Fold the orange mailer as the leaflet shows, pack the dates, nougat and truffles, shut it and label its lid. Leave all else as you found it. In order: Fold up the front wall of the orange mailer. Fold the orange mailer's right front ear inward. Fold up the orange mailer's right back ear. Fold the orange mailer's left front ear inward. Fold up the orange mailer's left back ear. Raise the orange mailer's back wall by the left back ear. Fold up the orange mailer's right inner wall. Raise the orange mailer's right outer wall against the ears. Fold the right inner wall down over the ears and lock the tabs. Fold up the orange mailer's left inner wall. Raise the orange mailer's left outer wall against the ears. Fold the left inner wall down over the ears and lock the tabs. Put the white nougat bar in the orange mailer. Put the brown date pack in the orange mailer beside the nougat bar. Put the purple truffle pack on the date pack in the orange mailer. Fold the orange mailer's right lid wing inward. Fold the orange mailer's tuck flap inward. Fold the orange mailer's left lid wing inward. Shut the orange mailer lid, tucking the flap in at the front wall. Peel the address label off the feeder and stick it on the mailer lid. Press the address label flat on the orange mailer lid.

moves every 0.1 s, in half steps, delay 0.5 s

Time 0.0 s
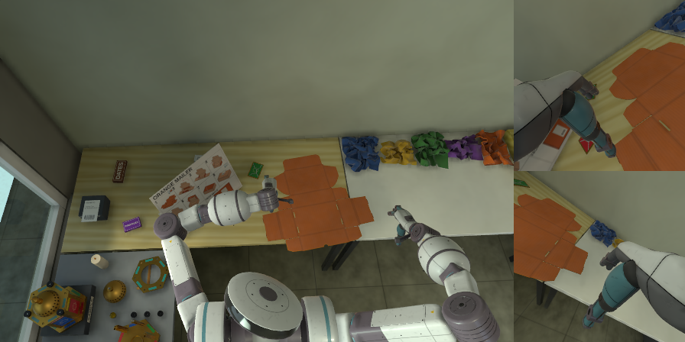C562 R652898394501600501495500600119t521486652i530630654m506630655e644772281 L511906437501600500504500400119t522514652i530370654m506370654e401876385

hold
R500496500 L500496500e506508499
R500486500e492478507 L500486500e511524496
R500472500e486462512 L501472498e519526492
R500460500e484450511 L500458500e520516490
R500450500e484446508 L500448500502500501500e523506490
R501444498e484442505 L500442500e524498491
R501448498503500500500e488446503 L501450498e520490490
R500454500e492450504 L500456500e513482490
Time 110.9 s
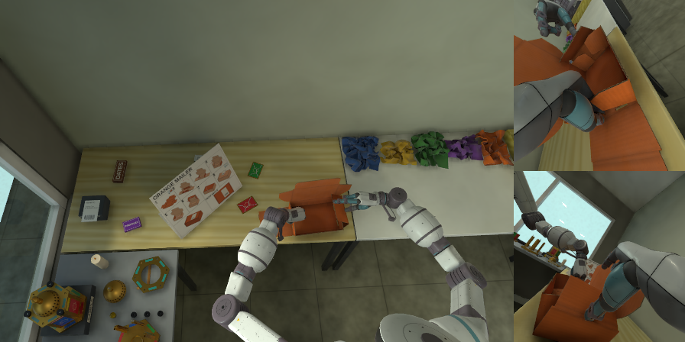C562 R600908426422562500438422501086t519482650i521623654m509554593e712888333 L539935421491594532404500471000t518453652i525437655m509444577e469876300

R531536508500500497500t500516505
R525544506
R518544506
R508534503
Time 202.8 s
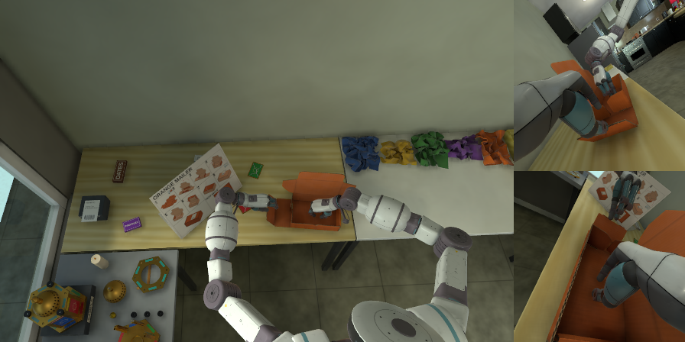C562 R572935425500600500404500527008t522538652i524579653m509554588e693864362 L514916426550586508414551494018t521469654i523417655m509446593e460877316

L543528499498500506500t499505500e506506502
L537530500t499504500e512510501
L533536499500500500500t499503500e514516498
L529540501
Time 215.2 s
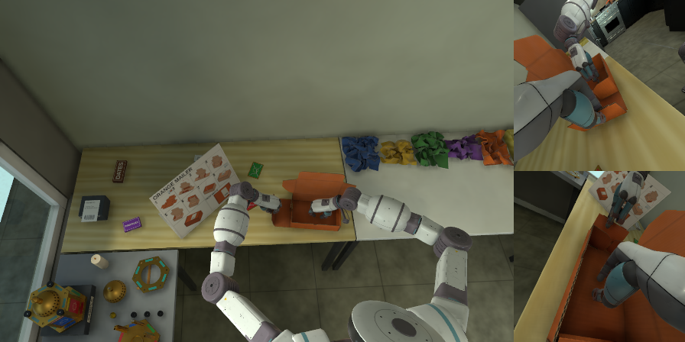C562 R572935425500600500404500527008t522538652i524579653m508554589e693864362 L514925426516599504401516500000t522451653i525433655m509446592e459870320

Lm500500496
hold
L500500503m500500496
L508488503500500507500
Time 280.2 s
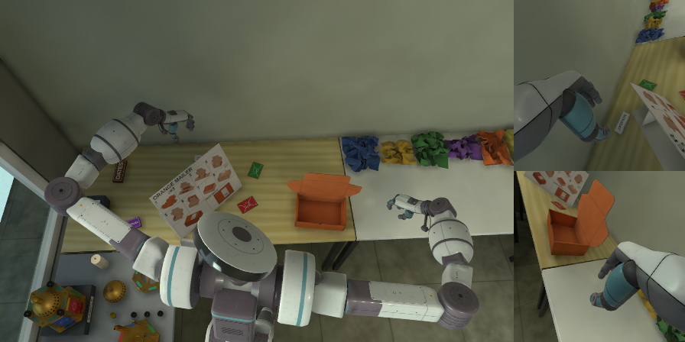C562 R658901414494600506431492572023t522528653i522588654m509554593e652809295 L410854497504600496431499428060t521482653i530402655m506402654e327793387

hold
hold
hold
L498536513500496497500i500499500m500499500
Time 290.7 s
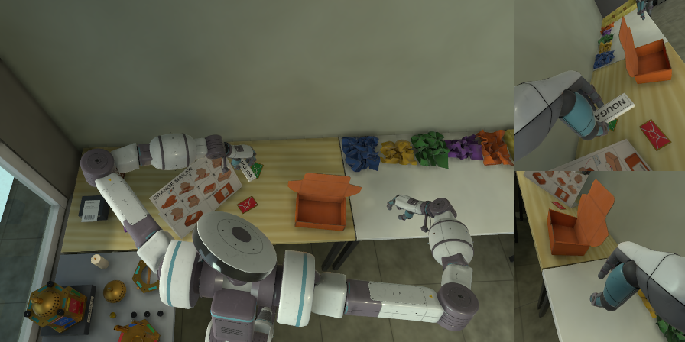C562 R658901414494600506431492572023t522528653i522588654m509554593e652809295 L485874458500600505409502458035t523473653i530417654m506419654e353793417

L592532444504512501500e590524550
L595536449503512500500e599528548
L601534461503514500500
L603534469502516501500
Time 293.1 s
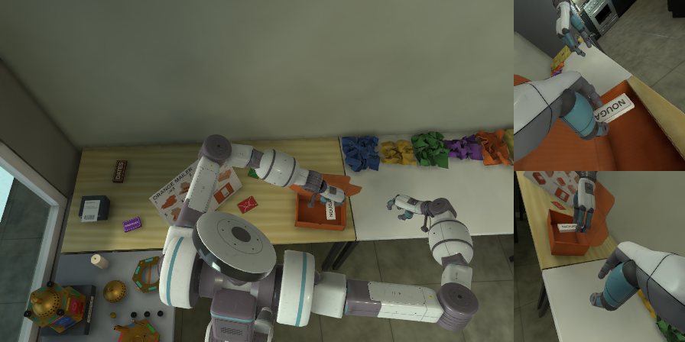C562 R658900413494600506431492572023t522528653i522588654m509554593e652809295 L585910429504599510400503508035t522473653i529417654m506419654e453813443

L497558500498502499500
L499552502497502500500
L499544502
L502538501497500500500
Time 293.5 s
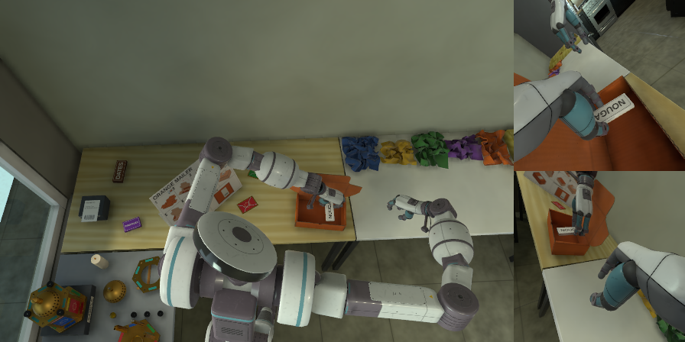C562 R658901413494600506431492572023t522528653i522588654m509554593e652809295 L585919429504599510400503509035t522473653i529417654m506419654e454819443

L500528500
L499522502498500499500
L499512502
hold
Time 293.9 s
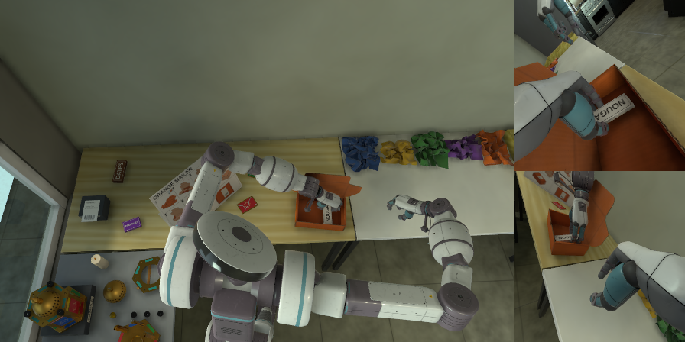C562 R658901413494600506431492572023t522528653i522588654m509554593e652809295 L585930429504600508401503510035t522473653i529417654m506419654e455826442

hold
hold
hold
L500504500t500491499i500506499
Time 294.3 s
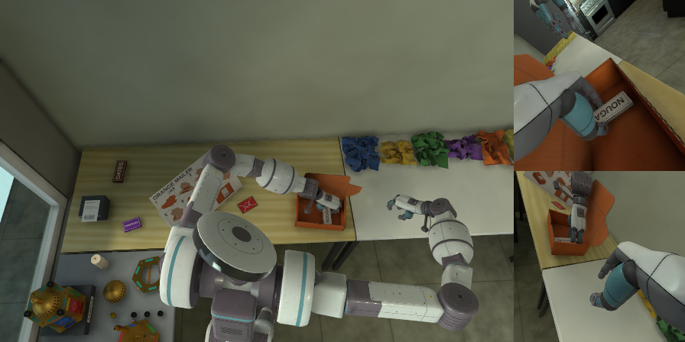C562 R658901414494600506431492572023t522528653i522588654m509554593e652809295 L585935429504600507401504510035t522473653i529417654m506419654e455830441

Lt500497500i500502500m500501500
Lt500501500i500499500m500499500
hold
Lt500501500i500499500m500499500
Lt500501500m500499500
Lt500503500i500497500m500497500
Lt500505500i500493500m500493500
Lm500493500
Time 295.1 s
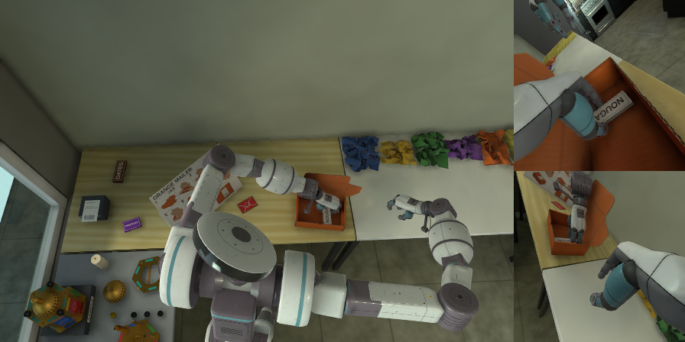C562 R658901413494600506431492572023t522528653i522588654m509554593e652809295 L585935429504600507401504510037t521474653i529416655m506417655e456830441

Lt501505500i500496500
Lm500497500
L500500500m500497500
L500482500t501504501m500497500e498482503
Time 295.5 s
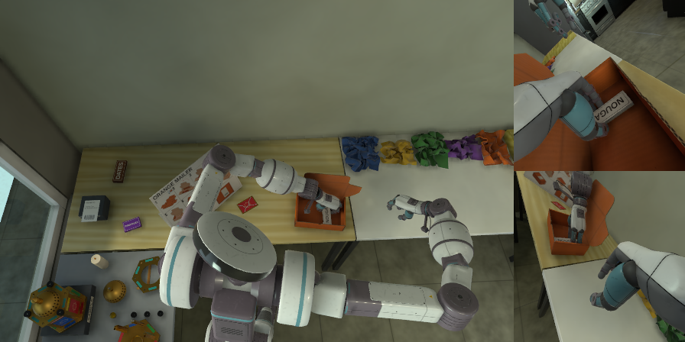C562 R658901413494600506431492572023t522528653i522588654m509554593e652809295 L585935429504600507401503510040t521475653i529414655m506415655e456830441

L500458500
L500442500503500500500t500496500m500499500
L498440499t500497500i500502500m500501500
L488426496502498501500t499501500i500497500m500497500e481446508
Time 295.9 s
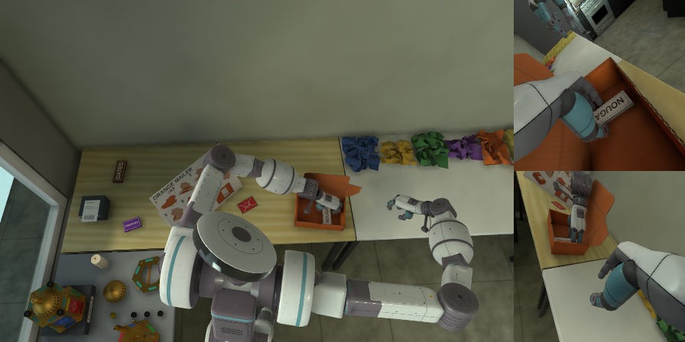C562 R658901413494600506431492572023t522528653i522588654m509554593e652809295 L585935429504600507401503510048t521477653i529408655m506410655e456830441

L471410499503496502500t499509500i501489500m500490500e464430511
L445412497502496504500t499513500i501484500m500485500e444428511
L425424494498494506500t500511500i500487500m500488500e429436512
L410436493495494506500m500493500e421440509
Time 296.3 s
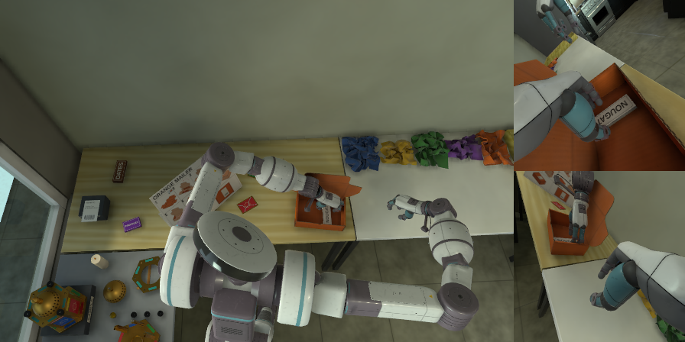C562 R658901414494600506431491572023t522528653i522588654m509554593e652809295 L584927429504600508401504510051t522479653i529408655m506408655e454823443

L405442494495494506500e416444505
L405442497495492506500e414442498
L405446497494492508500e414446496
L404446501495494506500e410446490
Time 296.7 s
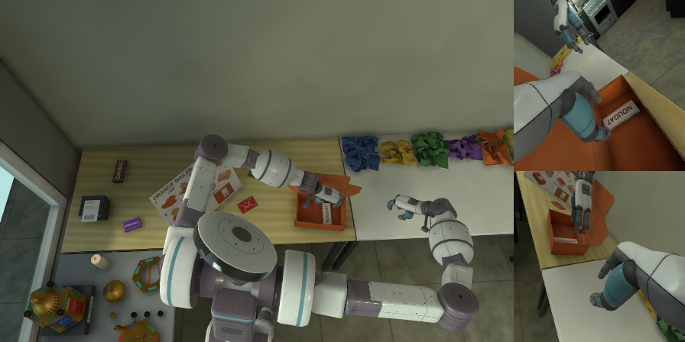C562 R659901413494600506431491572023t522528653i522588654m509554593e652809295 L576909429503599510400502508071t521488653i530396655m506396655e443809445

L400454508497494508500e408454486
L398456519e404458481
L398464526496496505500e400464478
L397470535e396472472
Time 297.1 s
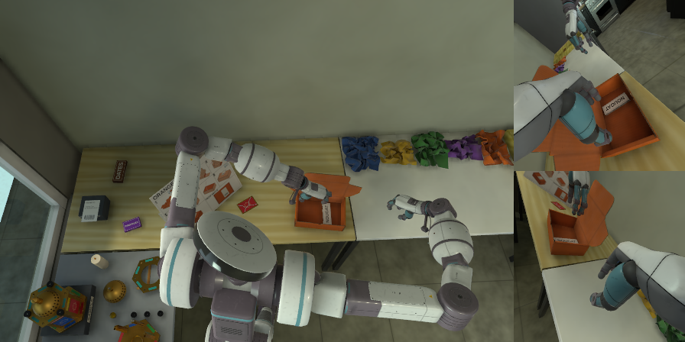C562 R658901414494600506431491572023t522528653i522588654m509554593e652809295 L557897427499600508400498502079t521492653i530392655m506392655e425798445

L397472541498498503500e399478468
L399474542499498504500e402482464
L399476542e401494462
L399474545500498503500e405494457
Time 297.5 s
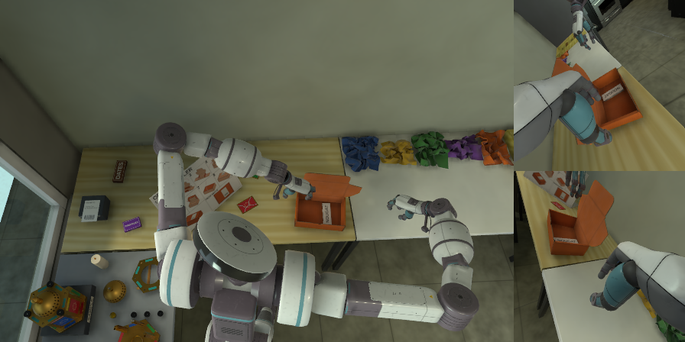C562 R658901413494600506432491572023t522528653i522588654m509554593e652809295 L536887430495600506400495499079t521492653i530392655m506392655e404790441

L399478542499498502500e403500453
L399474542499498502500e410504450
L399474542498498503500e415506450
L399474542499496504500e419508447
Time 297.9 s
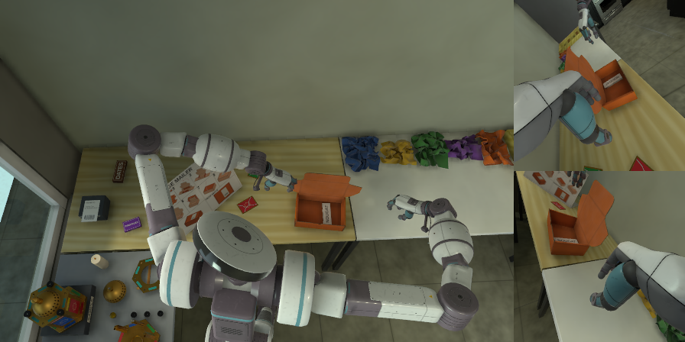C562 R658901414494600506431491572023t522528653i522588654m509554593e652809295 L515881438494600506400494498079t521492653i530392655m506392655e383786434

L399474542e422510444
L399476542e427510443
L399476542499498502500e432514444
L401474543e442510447
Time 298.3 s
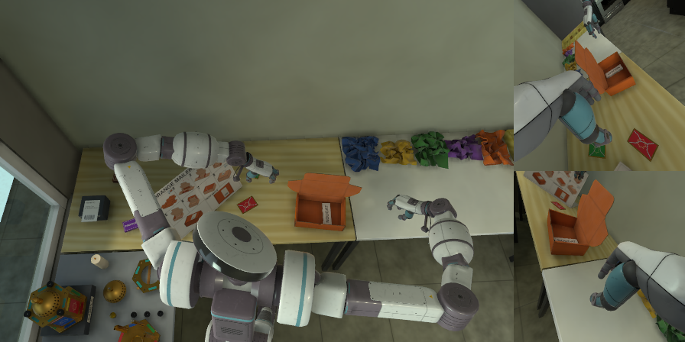C562 R658901413494600506431491572023t522528653i522588654m509554593e652809295 L494876446493600506400493496079t521492653i530392655m506392655e363787423

L401474543500498503500
L401470543500498503500
L399480539498498503500
L401474543e464510458
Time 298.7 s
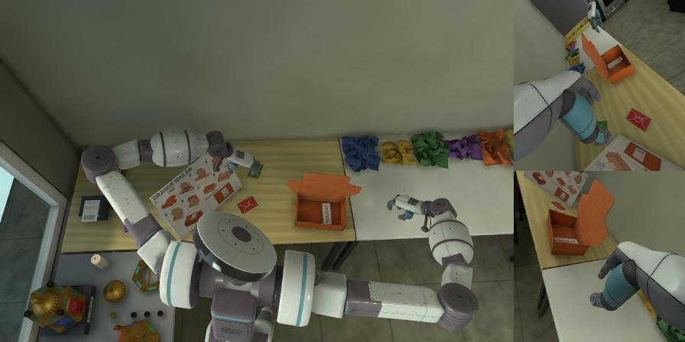C562 R658901413494600506431491572023t522528653i522588654m509554593e652809295 L473870455492600506400492495079t521492653i530392655m506392655e347789411

L399472545500498503500e467502458
L401474543500496503500e471502461
L402474542
L400476540499498504500
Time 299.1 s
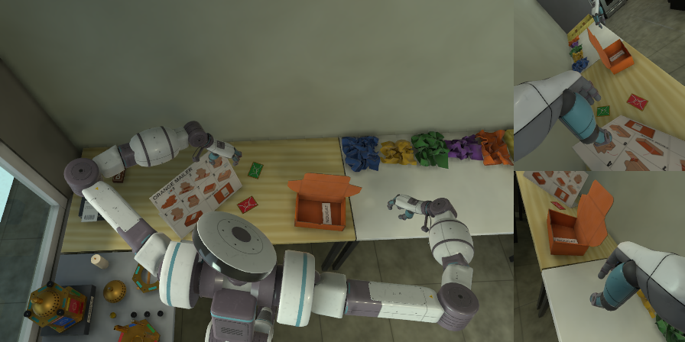C562 R658901413494600506431492572023t522528653i522588654m509554593e652809295 L452865463491599505401492493079t521492653i530392655m506392655e336793400

L399480539499498504500
L399480539e484502475
L395488537502498501500e485502476
L395500531502498501500
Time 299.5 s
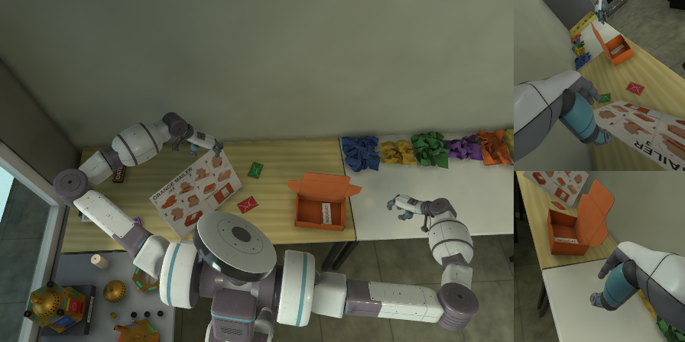C562 R658900414494600506431491572023t522528653i522588654m509554593e652809295 L431859473491599506401491492079t521492653i530392655m506392655e330794392

L394508528503496500500
L393522523
L393526520503498500500e485516476
L394528518504498498500e487512478
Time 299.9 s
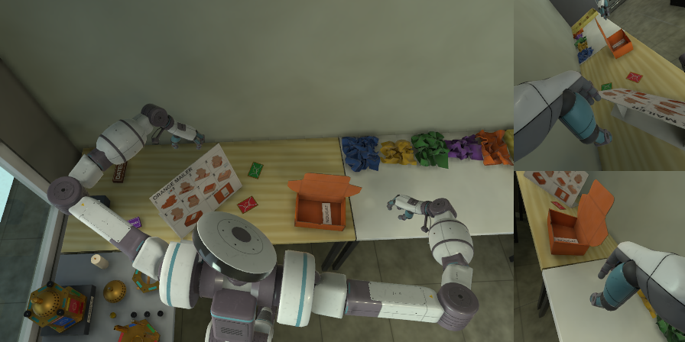C562 R658901414494600506431492572023t522528653i522588654m509554593e652809295 L410855481490599505401490491080t521492653i530392655m506392655e326796386

L396530520504498498500e488512479
L394530518502498497500e492514484
L394532518501498498500e496516495
L394528518504498498500e496512495
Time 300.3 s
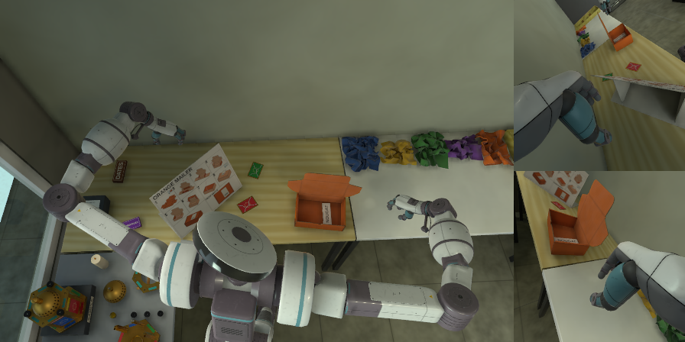C562 R658901413494600506431491572023t522528653i522588654m509554593e652809295 L388858486490599507401491489080t521492653i530392655m506392655e323800381

L394532518503498500500e500510503
L394530518503496500500e504504508
L396530520504496498500
L398538516
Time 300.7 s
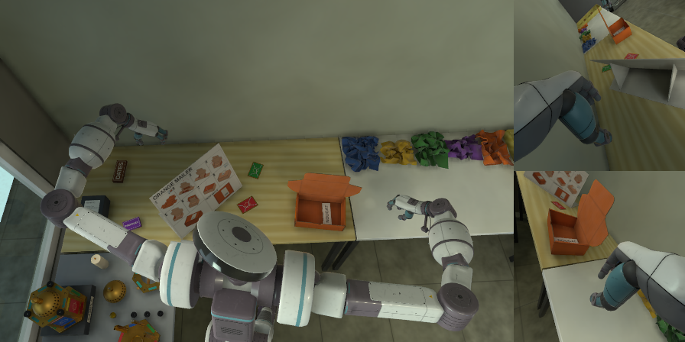C562 R658901413494600506431491572023t522528653i522588654m509554593e652809295 L366864490493599509401495487080t521492653i530392655m506392655e321803378

L403554510501498498500
L414564508503496500500
L420576503503494500500
L431586496502494501500e512524521
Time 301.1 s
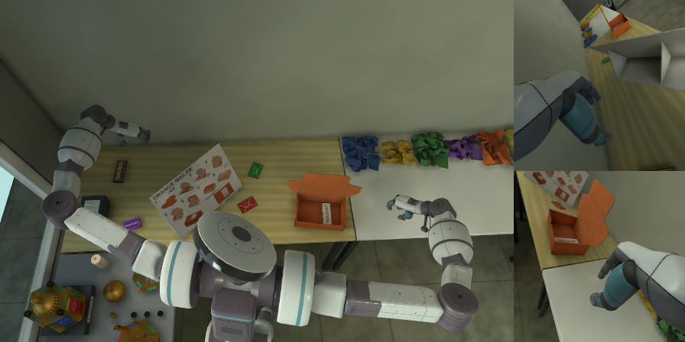C562 R658900414494600506431491572023t522528653i522588654m509554593e652809295 L343870494495599511401497485080t521492653i530392655m506392655e321805379

L439590492502494501500e512528521
L442592491502496501500e518536523
L446588492502496501500e520542530
L466558495502496501500
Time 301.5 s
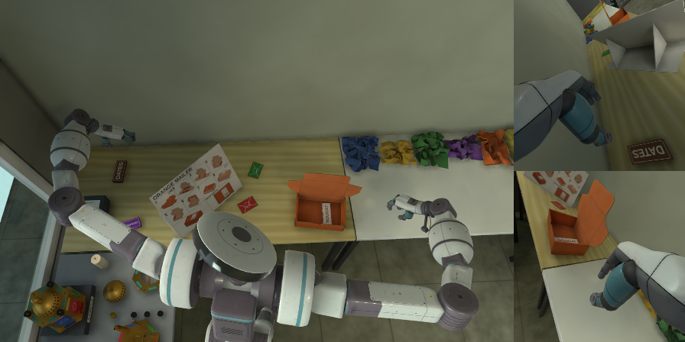C562 R658901414494600506431492572023t522528653i522588654m509554593e652809295 L324881497497599512401499483080t521492653i530392655m506392655e324810385

hold
L500498500
hold
L500504497502502501500
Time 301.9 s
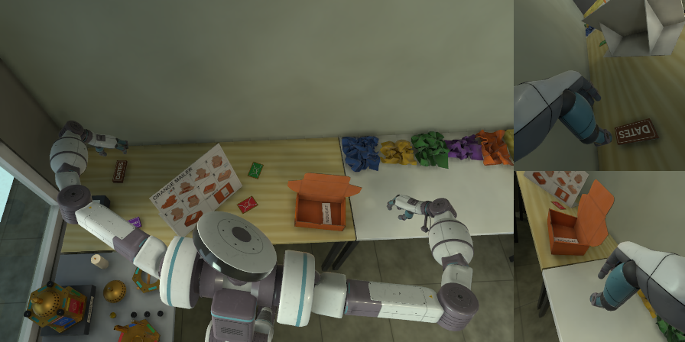C562 R658901413494600506431492572023t522528653i522588654m509554593e652809295 L311900495498599513402500480080t521492653i530392655m506392655e328817391

L495534486507510500500
L490564473512520501500e492538481
L488580466514524501500e493552480
L488580469514522501500e498552486
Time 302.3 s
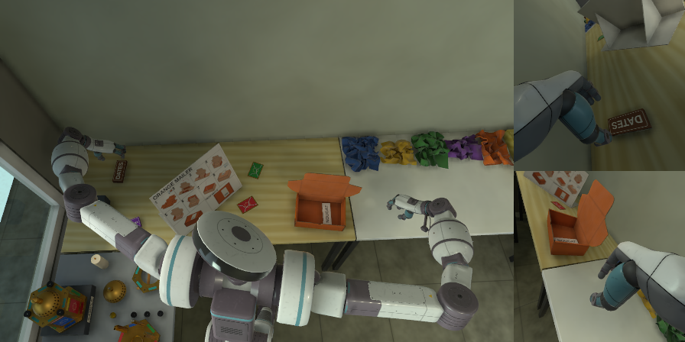C562 R658901414494600506431492572023t522528653i522588654m509554593e652809295 L308905495497599514402500478080t521492653i530392655m506392655e328819391

L493574480509516502500e508550496
L498568489504508501500e514552505
L502556497502504501500e516546509
L500544500
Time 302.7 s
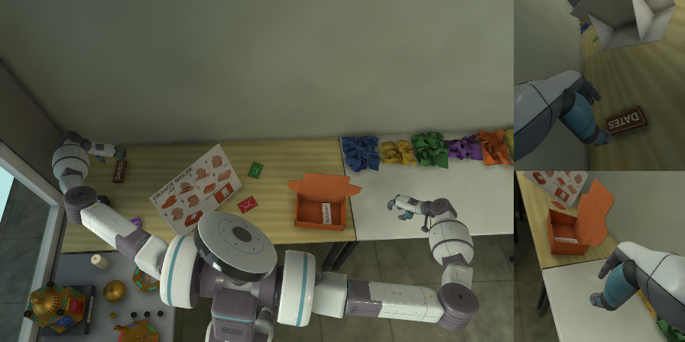C562 R658901414494600506431492572023t522528653i522588654m509554593e652809295 L307914491498598519401500488080t521492653i530392655m506392655e327825388

L500538500500500500500
L498530499
L500516500
hold
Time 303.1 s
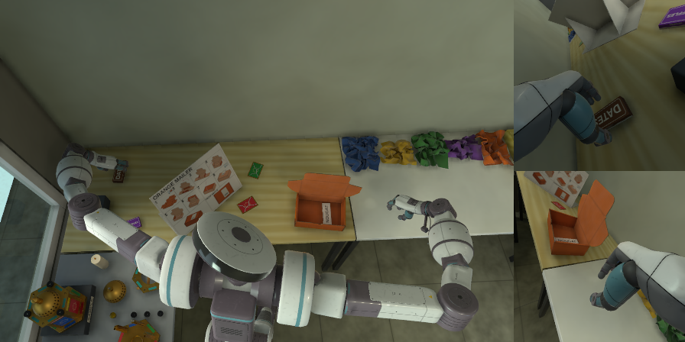C562 R658901413494600506431492572023t522528653i522588654m509554593e652809295 L306929488500597526400500497080t521492653i530392655m506392655e329835388

hold
hold
L500504500
L500508500
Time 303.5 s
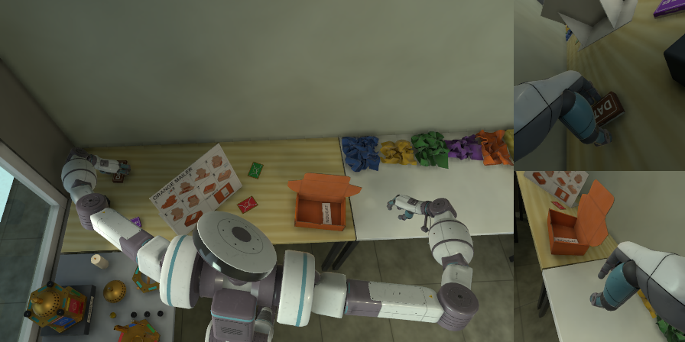C562 R658901414494600506431492572023t522528653i522588654m509554593e652809295 L306936488500597526400500498080t521492653i530392655m506392655e332840391

Li501500500
hold
hold
L499504502t500498500i501501500m500502500
L500502500t500495500i501505500m500505500
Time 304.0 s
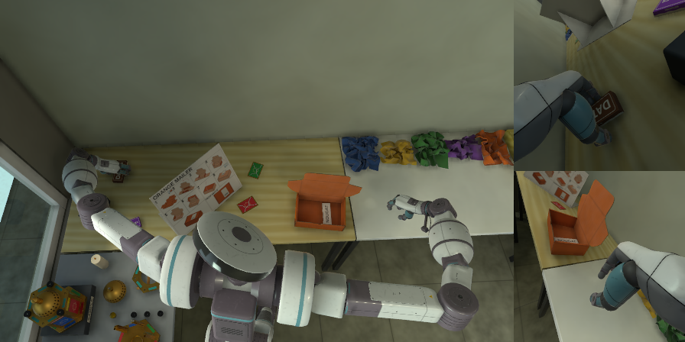C562 R658901413494600506431491572023t522528653i522588654m509554593e652809295 L306936487500597526400501497080t521492653i529392655m506392655e332840391

hold
Lt500496500m500505500
L499502502t500496500i500505500m500505500
Lt500496500i500505500m500505500
Lt500496500i500505500m500505500
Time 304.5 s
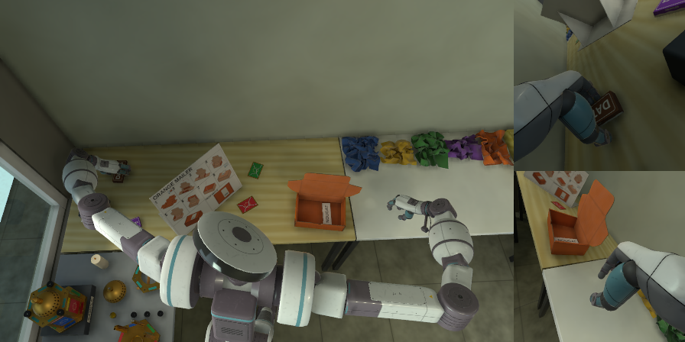C562 R658901413494600506431492572023t522528653i522588654m509554593e652809295 L306936487500597526400501497077t522490653i529392654m506394655e333840391

Lt500496500i500505500m500500499
Li500505500m500498500
Lt500497500i500505500m500498500
Lt500496500i500505500
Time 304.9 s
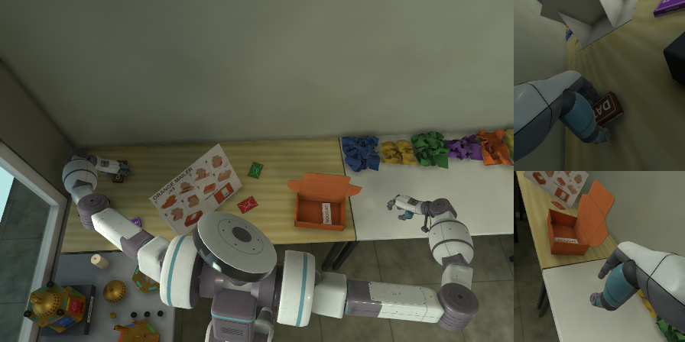C562 R658901413494600506431491572023t522528653i522588654m509554593e652809295 L306936488500597526400501497067t522485653i530397654m506400655e332840391

Li500505500
Lt500496500i500505500
Lt499496500i500505500
Li500505500
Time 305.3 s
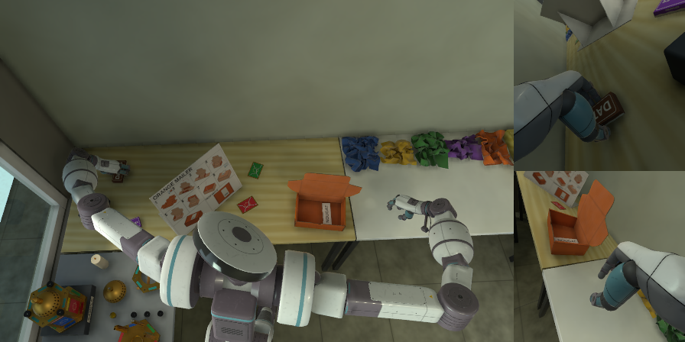C562 R658901413494600506431491572023t522528653i522588654m509554593e652809295 L306936488500597526400501497061t522482653i530400655m506400655e332840391

Lt500497500i501500500
Li500502500m500501500
Lt501494499i500505500m500503500
Lt501490498i500509499m500504499
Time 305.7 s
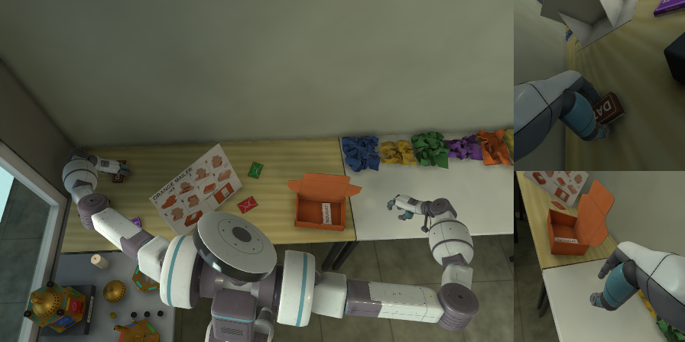C562 R658901413494600506431491572023t522528653i522588654m509554593e652809295 L306936488500597526400501497055t522477653i529403655m506400655e332840391

hold
Lt500490498i500511498m500504499
Li500510499
hold
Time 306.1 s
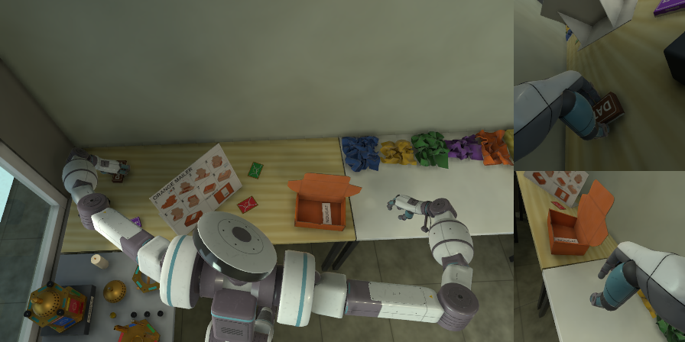C562 R658901413494600506431491572023t522528653i522588654m509554593e652809295 L306936488500597526400501497053t521476653i529403655m506401655e332840391

L500490500
L506468499
L510450500
L514444498
